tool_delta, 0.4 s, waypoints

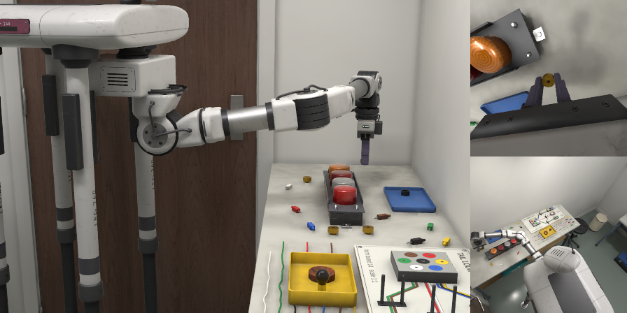R 376 457 1825, 1 100 -2, 22 2 97, 23. Base. Camera 1389, 0 24 97, 100 0 0

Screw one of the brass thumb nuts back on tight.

R537480485499500414477 B499500500
